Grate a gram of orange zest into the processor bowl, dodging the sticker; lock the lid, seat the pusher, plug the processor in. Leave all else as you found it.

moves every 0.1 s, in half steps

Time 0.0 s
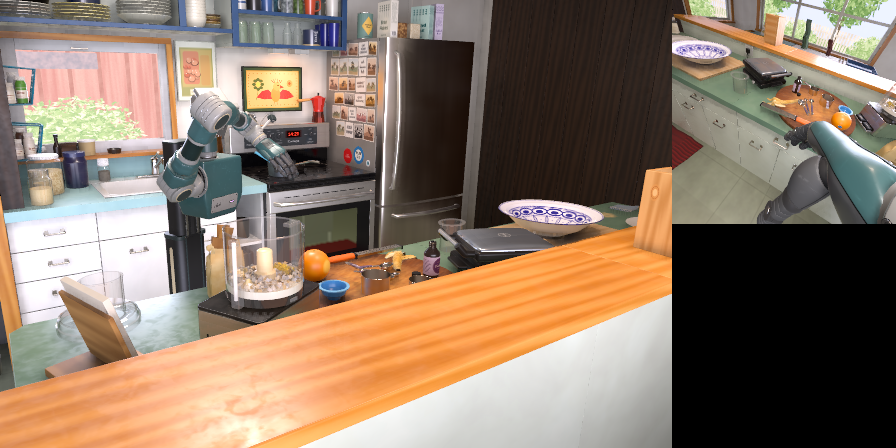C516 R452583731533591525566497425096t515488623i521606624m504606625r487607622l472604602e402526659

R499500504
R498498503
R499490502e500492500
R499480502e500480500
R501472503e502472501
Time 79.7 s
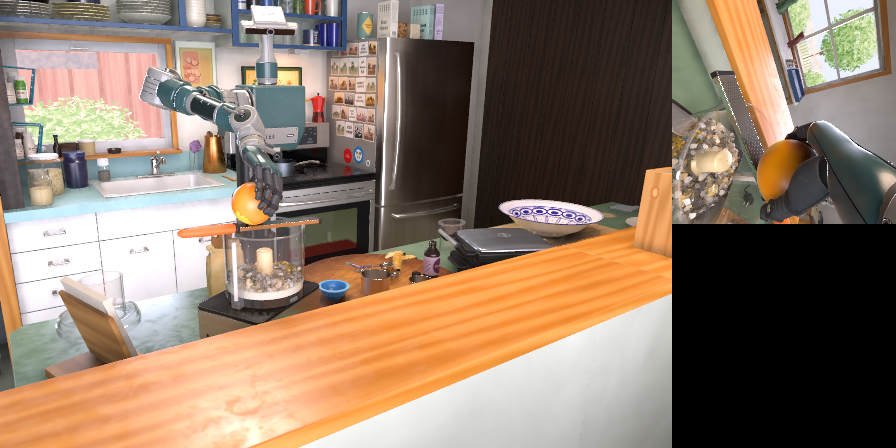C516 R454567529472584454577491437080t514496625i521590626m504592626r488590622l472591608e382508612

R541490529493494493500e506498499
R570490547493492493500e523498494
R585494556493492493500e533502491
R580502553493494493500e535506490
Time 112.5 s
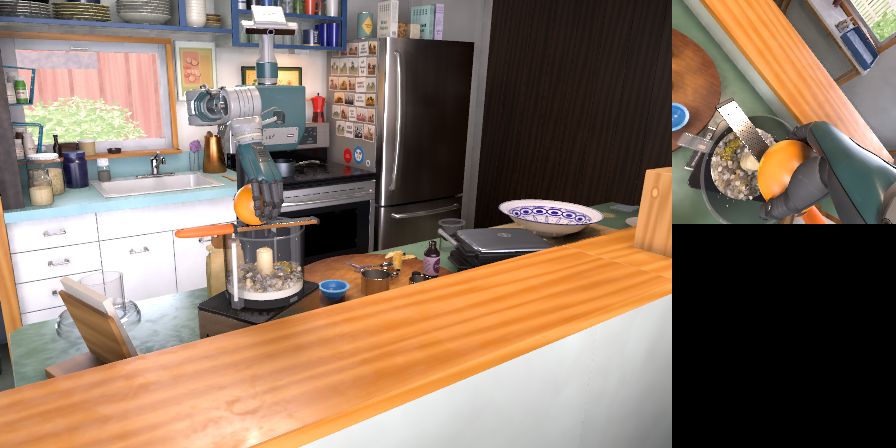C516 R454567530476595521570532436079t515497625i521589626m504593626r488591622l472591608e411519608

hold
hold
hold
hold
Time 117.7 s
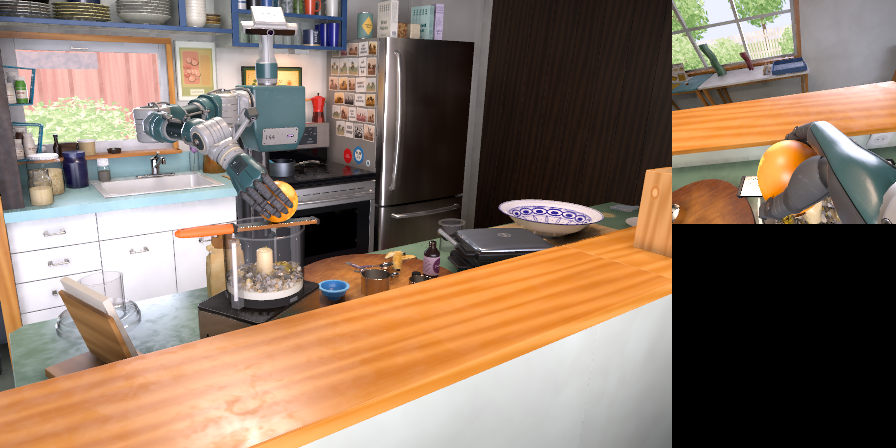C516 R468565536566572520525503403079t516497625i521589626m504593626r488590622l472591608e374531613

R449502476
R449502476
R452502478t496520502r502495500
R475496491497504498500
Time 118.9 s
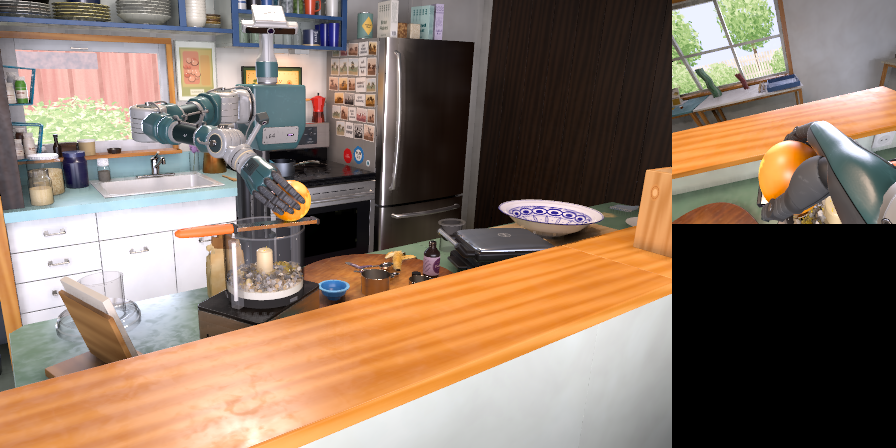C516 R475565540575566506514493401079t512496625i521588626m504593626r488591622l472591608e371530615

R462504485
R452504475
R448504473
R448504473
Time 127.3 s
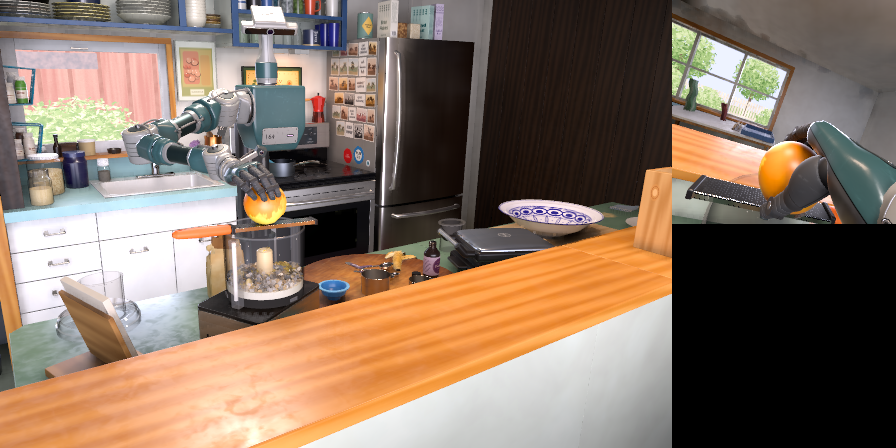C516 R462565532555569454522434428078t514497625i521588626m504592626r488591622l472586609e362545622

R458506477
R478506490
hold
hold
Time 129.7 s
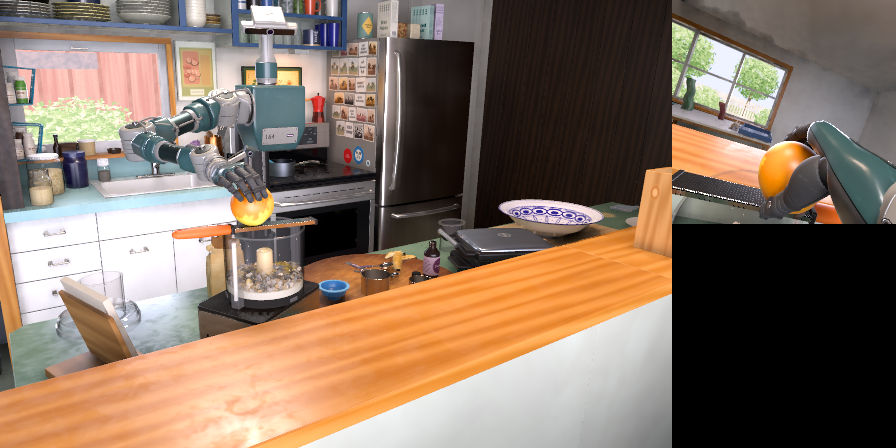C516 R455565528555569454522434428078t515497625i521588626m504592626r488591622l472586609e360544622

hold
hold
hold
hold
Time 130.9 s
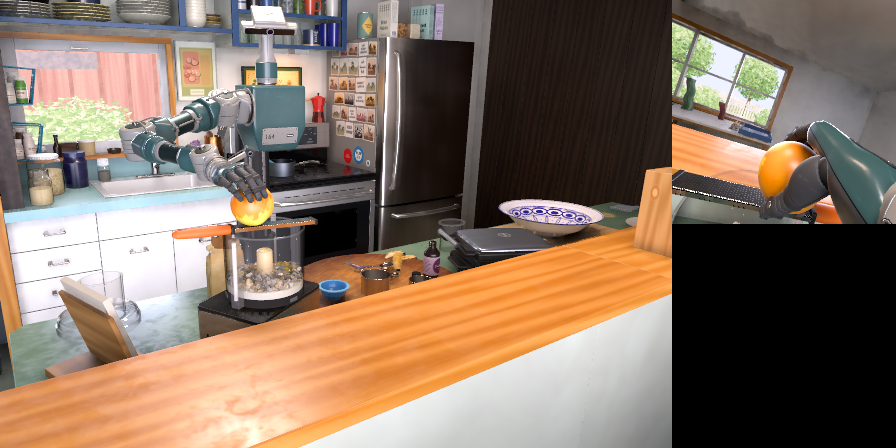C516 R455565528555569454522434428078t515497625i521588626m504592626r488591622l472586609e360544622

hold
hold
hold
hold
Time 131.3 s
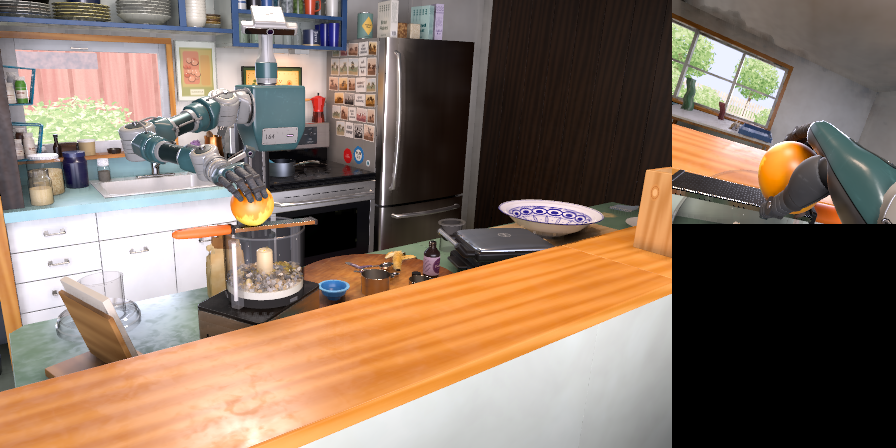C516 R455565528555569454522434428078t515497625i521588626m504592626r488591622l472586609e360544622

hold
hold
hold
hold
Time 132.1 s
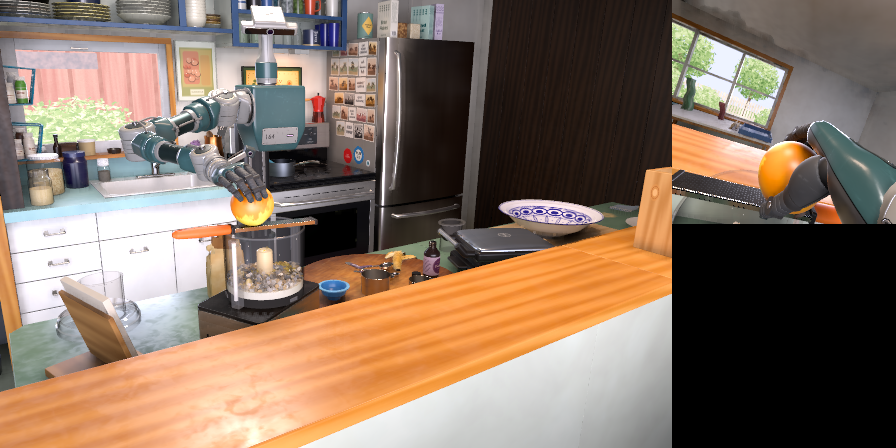C516 R455565528555569454522434428078t515497625i521588626m504592626r488591622l472586609e360544622

hold
hold
Rt497524502
hold
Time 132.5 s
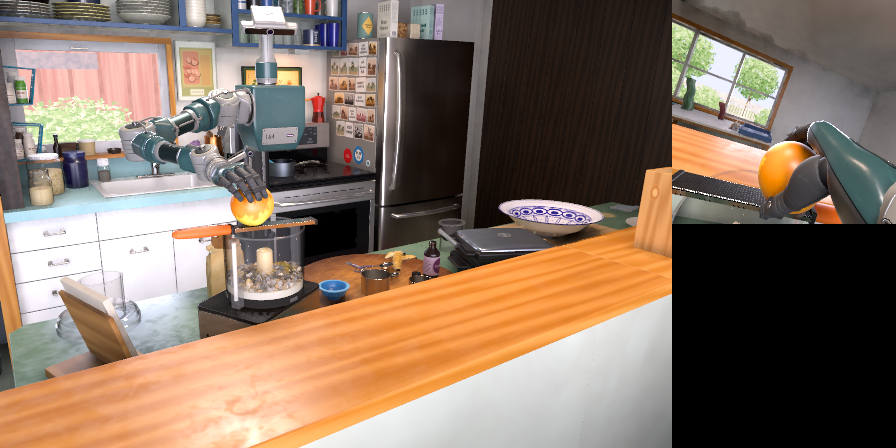C516 R455565528555569454522434428078t515497625i521588626m504592626r488591622l472586609e360544622

hold
hold
hold
hold
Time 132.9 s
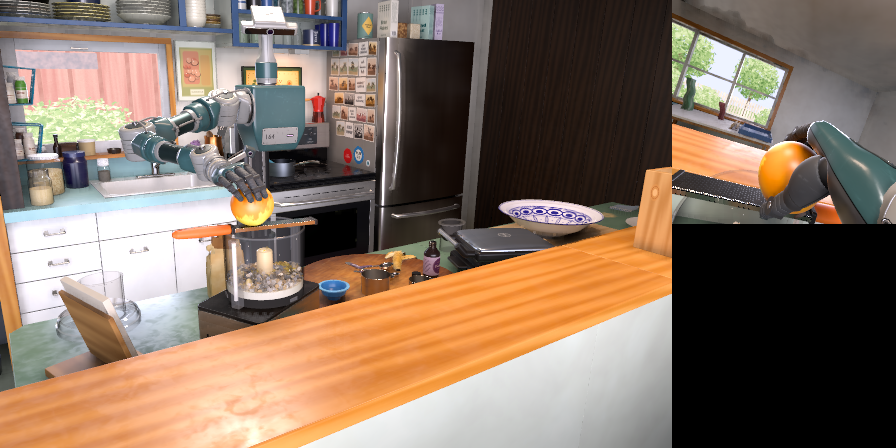C516 R455565528555569454522434428078t515497625i521588626m504592626r488591622l472586609e360544622

hold
hold
R496502502
R498480506502502501500
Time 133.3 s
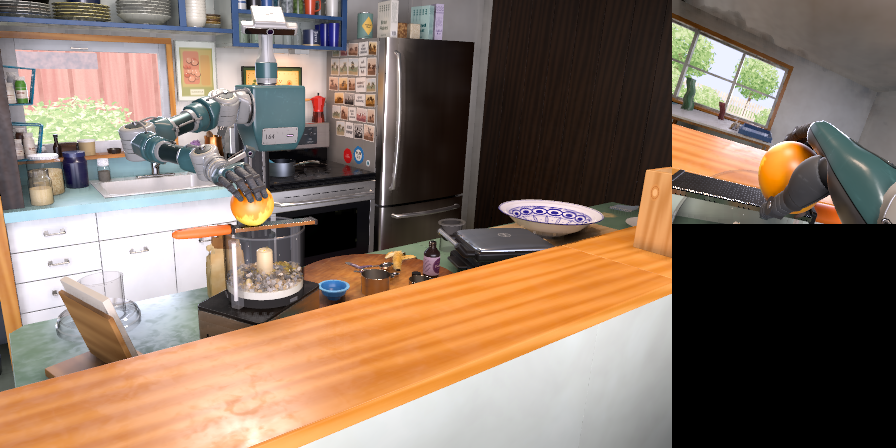C516 R455565528555569454522434428078t515497625i521588626m504592626r488591622l472586609e360543622

R504456515503504502500
R518450548506508506500e493460496
R532468586511516512500
R540486606514520514500
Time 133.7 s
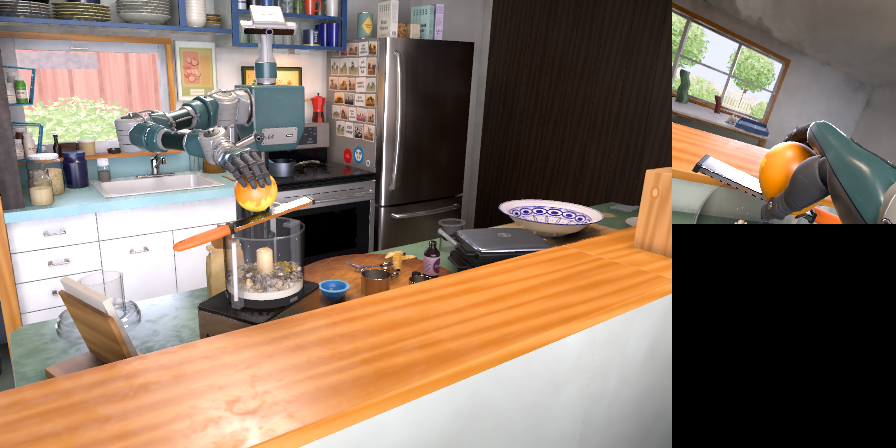C516 R458558537548574454519439423078t513497625i521587626m504592626r488591622l472586609e359537622

R542494607516520516500
R541498604517520518500
R541500604517520518500e547500473
R541502604517520518500t500524502e562500469
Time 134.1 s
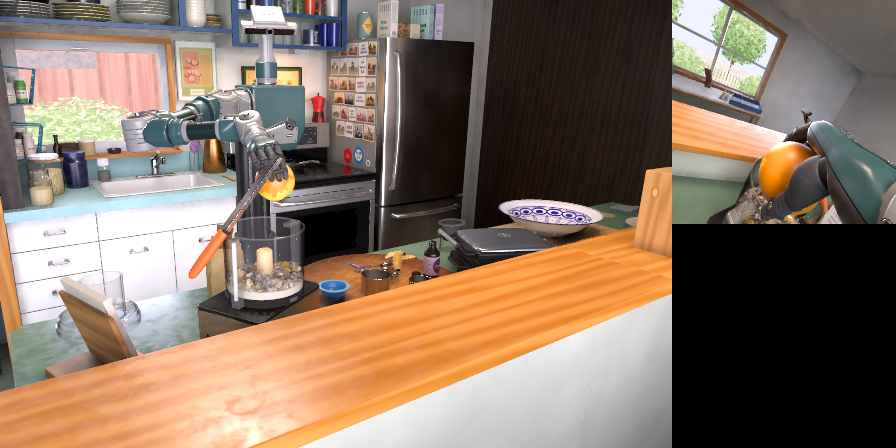C516 R466558559532584457513451414078t513497625i521587626m504592626r488591622l472586609e365537618

R541506604516520516500e574504468
R541518601516520516500e583510469
R541532597516520516500e588516472
R538548590514518514500e585524480
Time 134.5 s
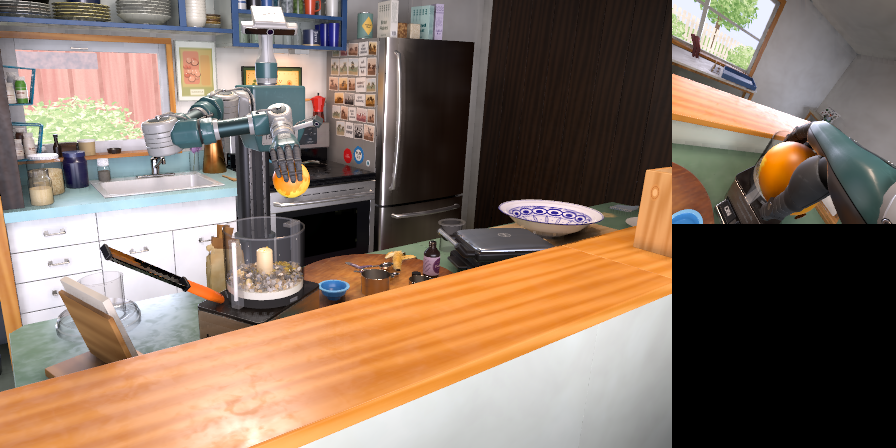C516 R474563581517592464504463407078t514497625i521587626m504592626r488591622l472586609e383539612

R534562583513516513500e582532489
R529576572509512511500e569542498
R524584562508510510500e554550505
R519592551507508507500e543552512
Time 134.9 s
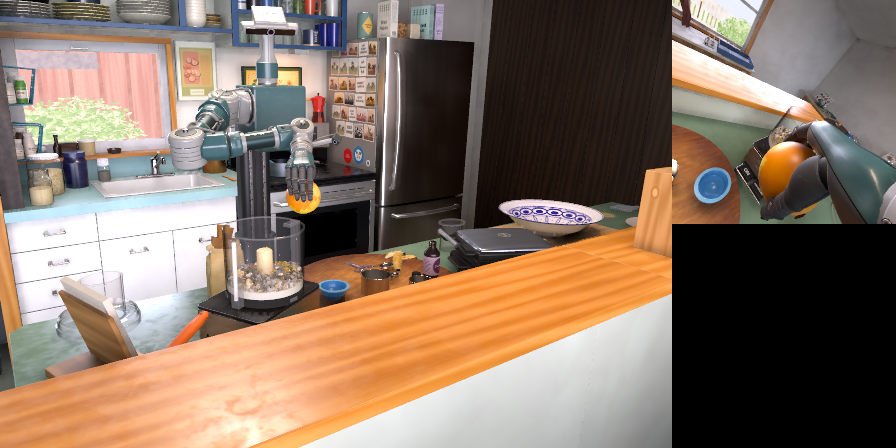C516 R480579597506595470497470405078t514497625i521587626m504592626r488591622l472586609e398548611

R517596543507508504500t501524502e533550515
R515600539507506504500e529550517
R513600538504504505500e527550520
R513598538504504505500e526550522
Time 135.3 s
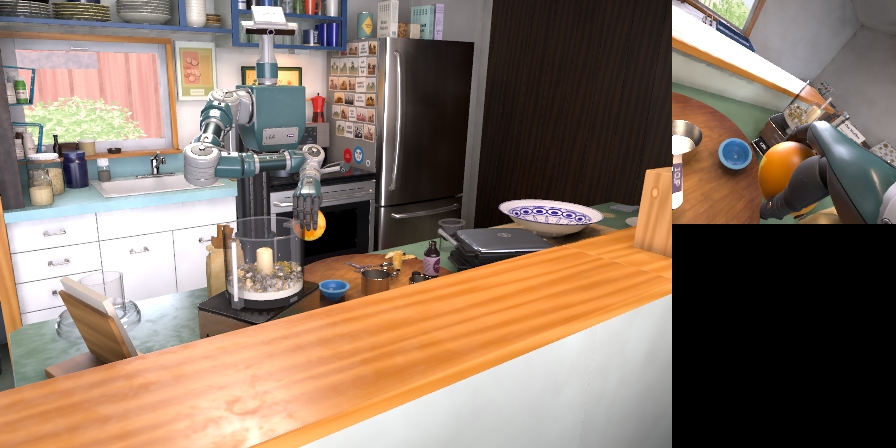C516 R483602605501596473493473404078t515497625i521587626m504592626r488591622l472586609e405559615

R514596536505506503500e527548525
R512592532503506502500e523546527
R509586526502504504500e519540525
R505572518e511530519
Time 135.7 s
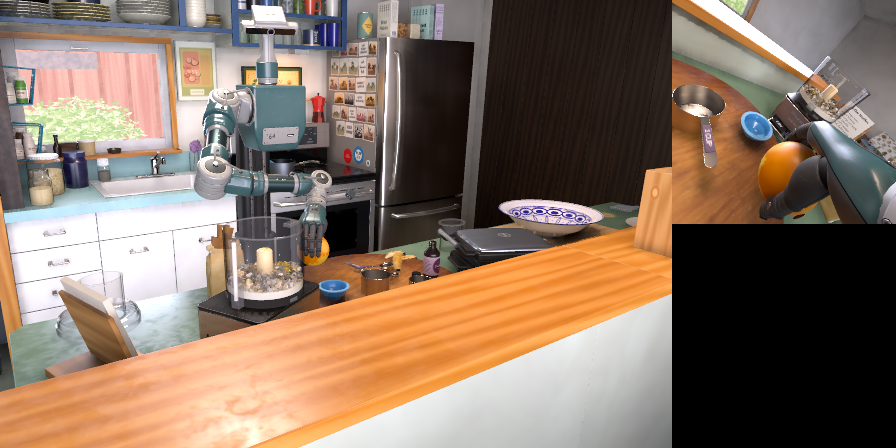C516 R485623611498597476490476403078t515497625i521587626m504592626r488591622l472586609e411570621

R503554509e504522515
R499536504e501514510
R501524503t499518502i499489500m500491499r501496500e499508504
R501512503t500506501i500496500m500497500r500499500
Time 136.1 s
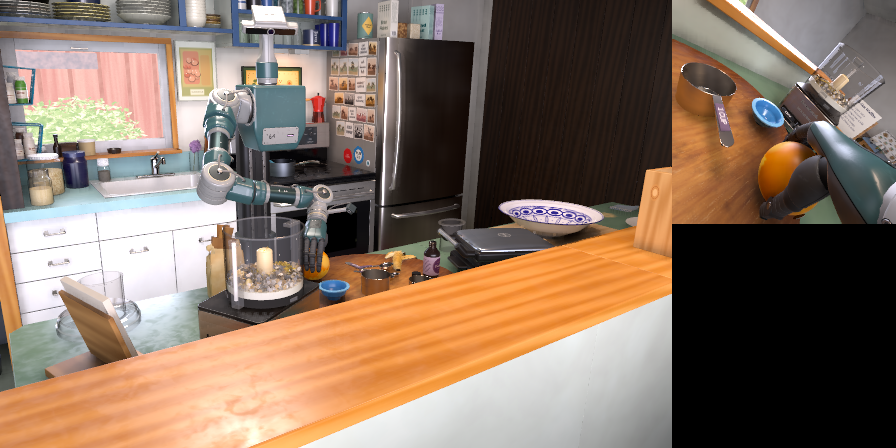C516 R485632612498597476490476403078t515497625i521587626m504592626r488591622l472586609e412573623

Rt500499500i500501500m500501500r500501500l500501500
Rt500499500i500501500m500501500r500501500l500502500
Rt500499500i500501500m500501500r500502500l500503500
Ri500502500m500502500r500502500
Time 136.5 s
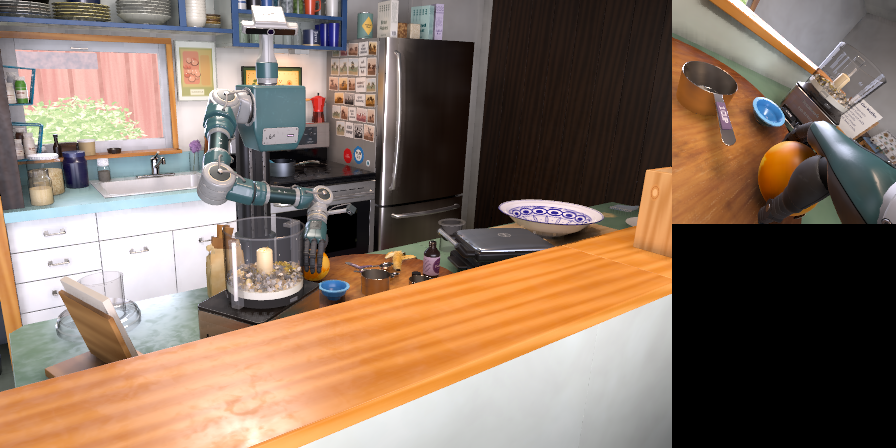C516 R485633612498597476491476403086t515492624i522590626m504595626r487593622l472589609e412573623

Rt500498499i499507500m500507500r501507500l501503499
Rt499490495i499519497m500515498r501517498l500512495
Rt499482490i499523493m500517495r501519495l500519491
Rt500486492i500515493m500513494r500513495
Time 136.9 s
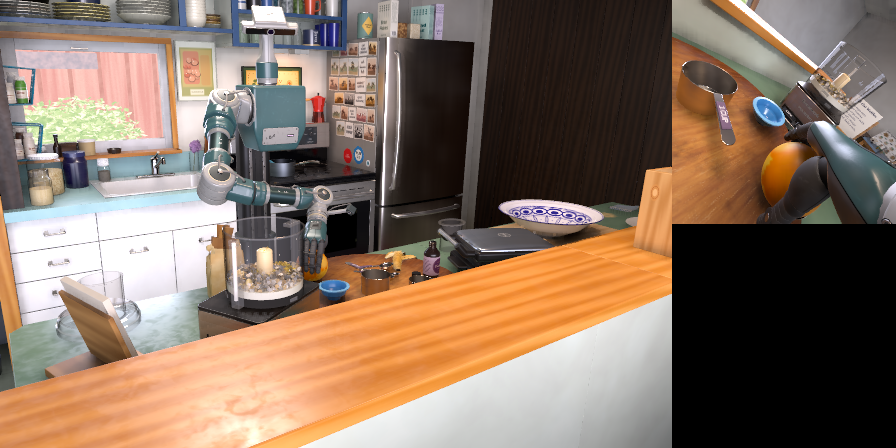C516 R485633612498597476490476403096t515482620i521610623m504609624r488609620l472601604e412573623

Rt500495497i500505496r499507496l501508495
Rt500502501
Rr500501499l500504497
Rt498502501l499504497
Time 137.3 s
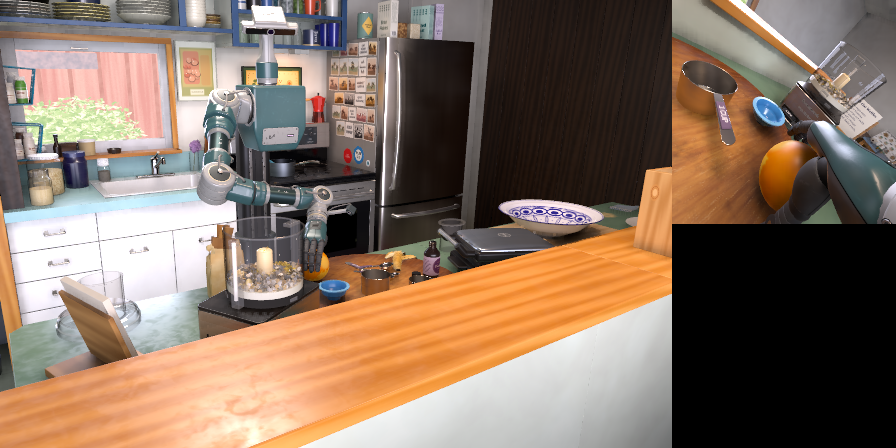C516 R485633612498597476490476403096t515478617i521614619m504615620r487616616l473609599e412574623

Rt501501500
hold
Rt501500500
hold
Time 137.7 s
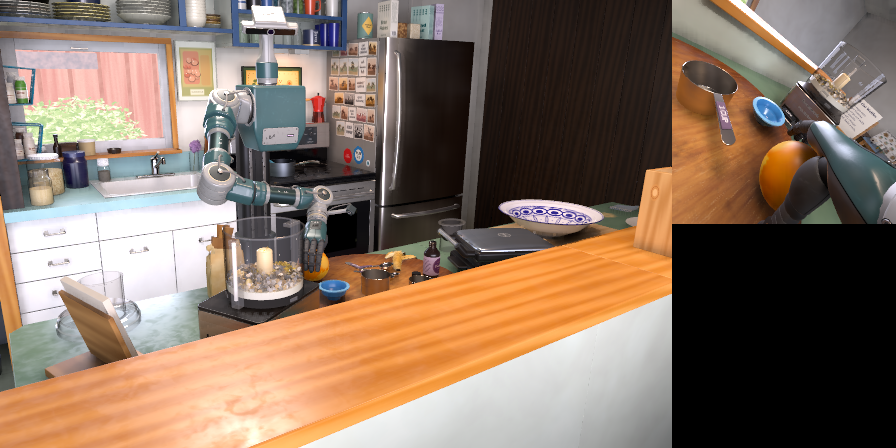C516 R485633612498597476490476403096t516479618i521615619m504615620r488615616l472611598e412574623

hold
hold
hold
hold
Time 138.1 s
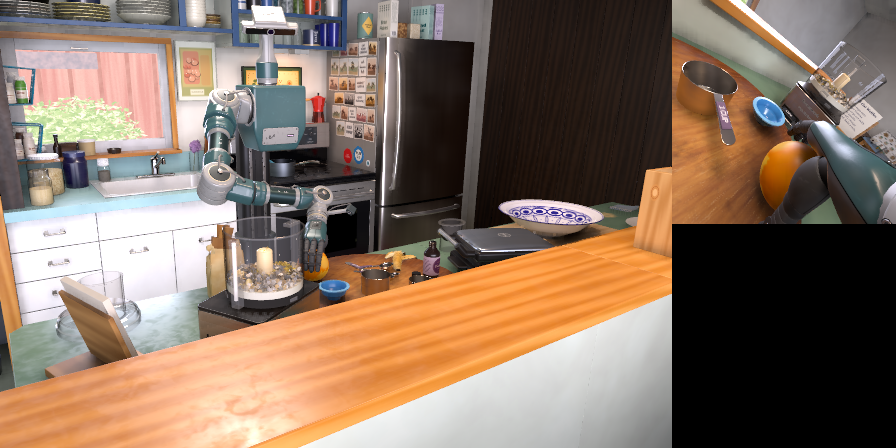C516 R485633612498597476491476403096t515479618i521615619m504615620r488615616l472611598e412574623

hold
hold
hold
hold
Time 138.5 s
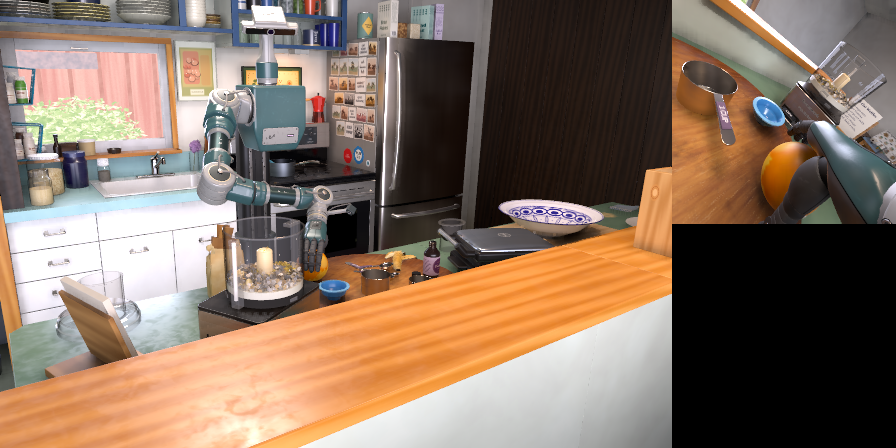C516 R485633612498597476491476403096t515479618i521615619m504615620r488615616l472611598e412574623

hold
hold
hold
hold
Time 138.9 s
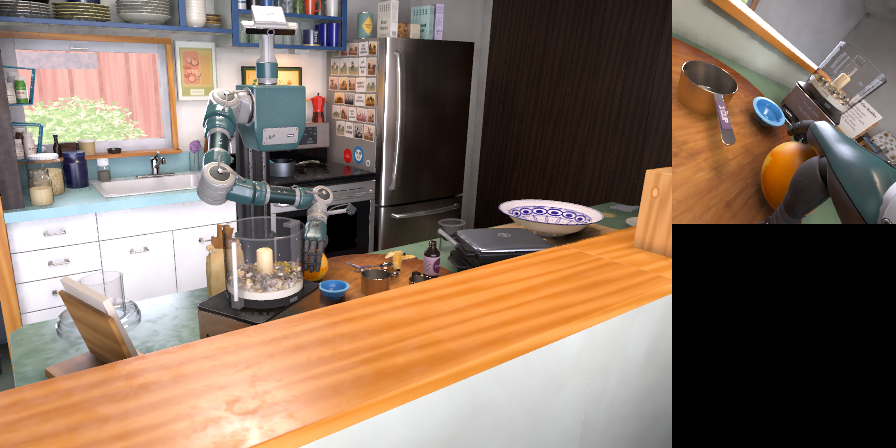C516 R485633612498597476491476403096t515479618i521615619m504615620r488615616l472611598e412574623

hold
hold
hold
hold
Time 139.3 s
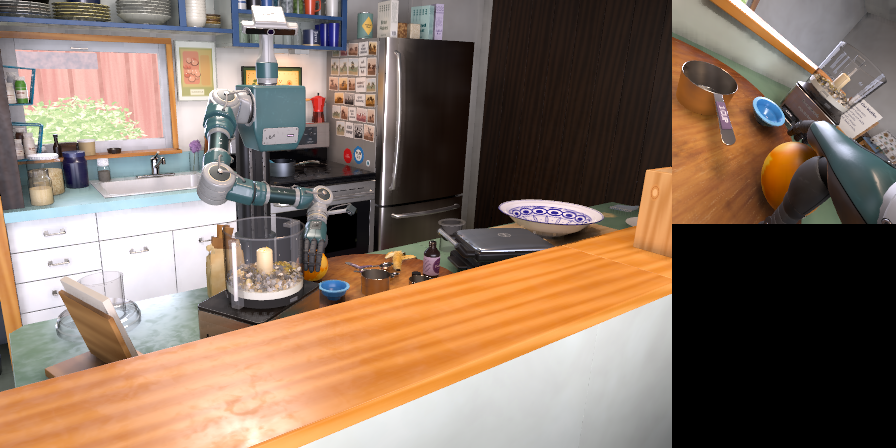C516 R485633612498597476491476403096t515479618i521615619m504615620r488615616l472611598e412573623

hold
hold
hold
hold
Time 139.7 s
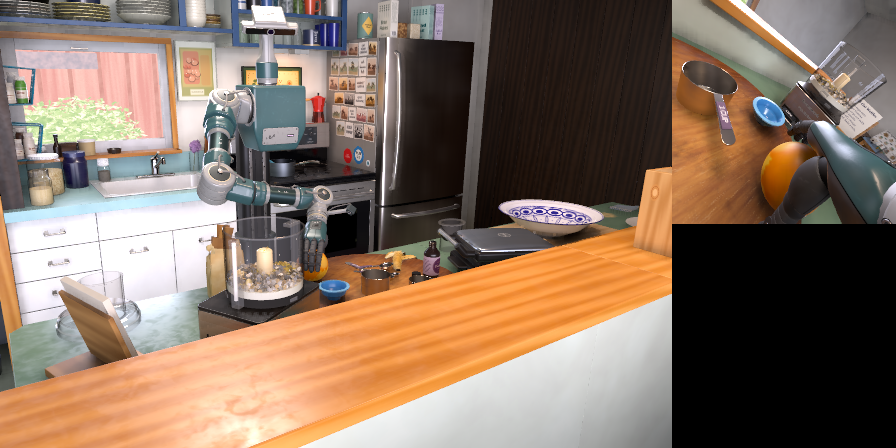C516 R485633612498597476490476403096t515479618i521615619m504615620r488615616l472611598e412574623

hold
hold
hold
hold
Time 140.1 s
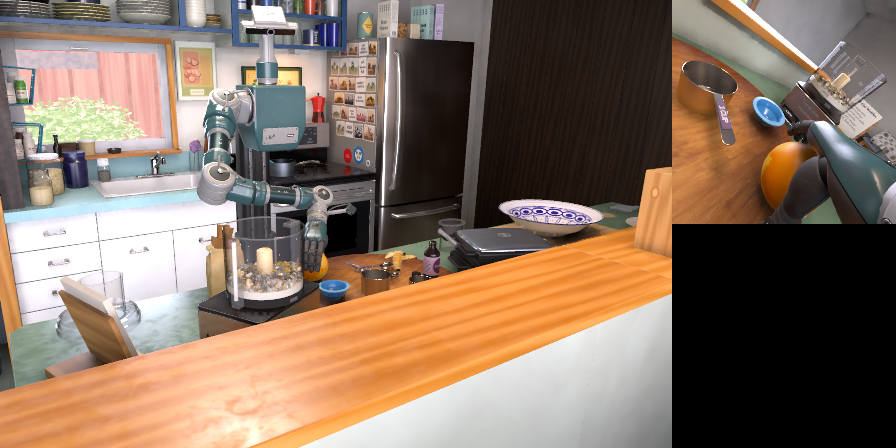C516 R485633612498597476491476403096t515479618i521615619m504615620r488615616l472611598e412573623

hold
hold
hold
hold
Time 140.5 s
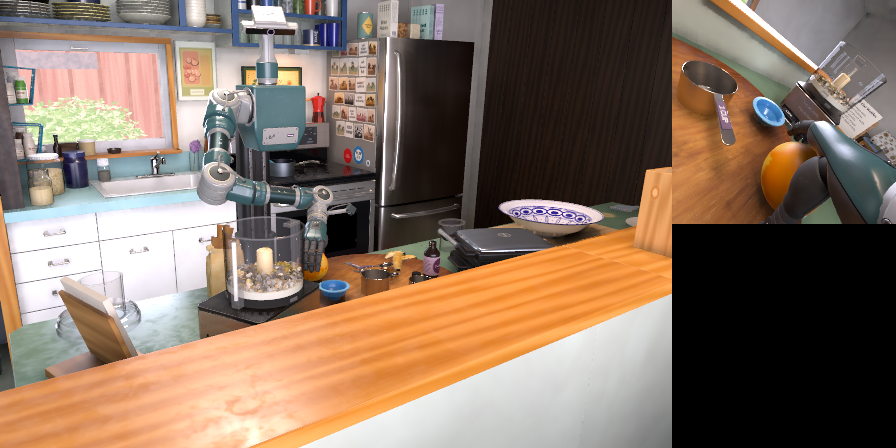C516 R485633612498597476491476403096t515479618i521615619m504615620r488615616l472611598e412573623

hold
hold
hold
hold
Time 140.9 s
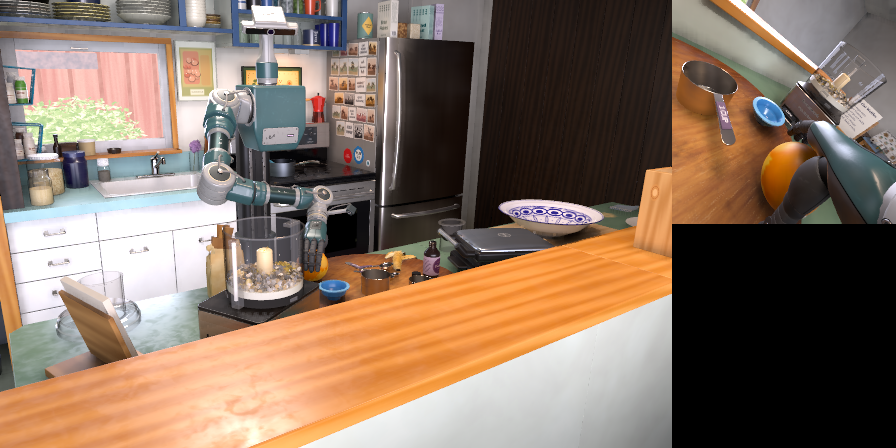C516 R485633612498597476491476403096t515479618i521615619m504615620r488615616l472611598e412573623

hold
hold
hold
hold
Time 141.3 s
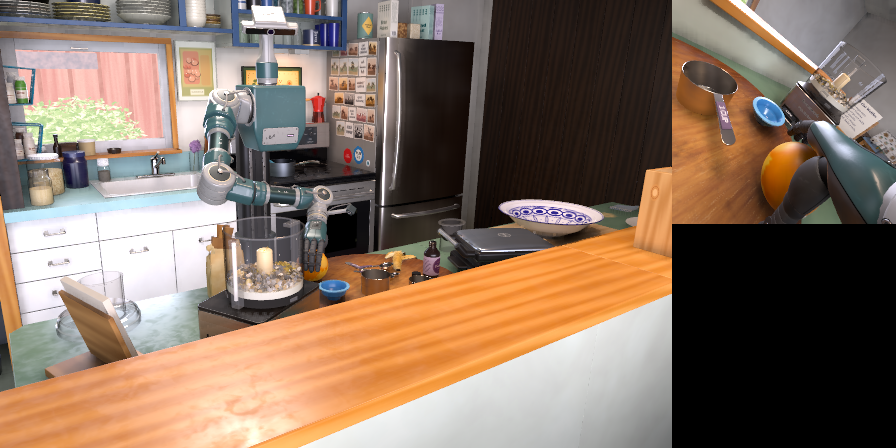C516 R485633612498597476491476403096t515479618i521615619m504615620r488615616l472611598e412574623

hold
hold
hold
hold
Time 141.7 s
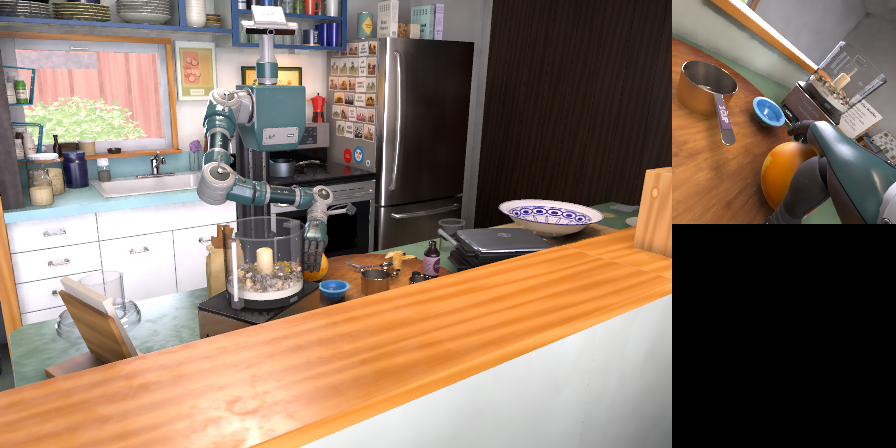C516 R485633612498597476491476403096t515479618i521615619m504615620r488615616l472611598e412573623

hold
hold
hold
hold
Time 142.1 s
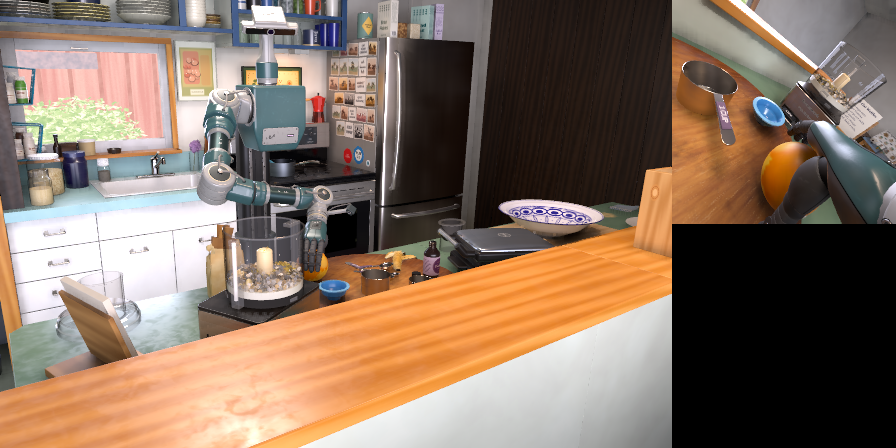C516 R485633612498597476491476403096t515479618i521615619m504615620r488615616l472611598e412573623

hold
hold
hold
hold
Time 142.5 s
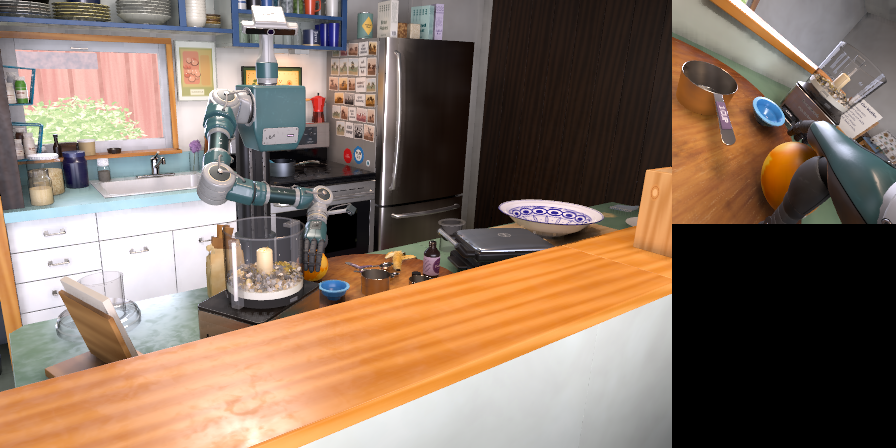C516 R485633612498597476491476403096t515479618i521615619m504615620r488615616l472611598e412573623

hold
hold
hold
hold
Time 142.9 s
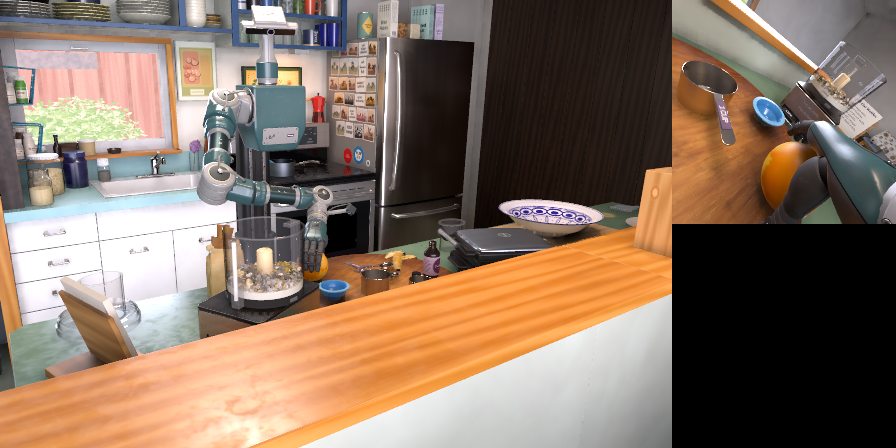C516 R485633612498597476491476403096t515479618i521615619m504615620r488615616l472611598e412574623

hold
hold
hold
hold
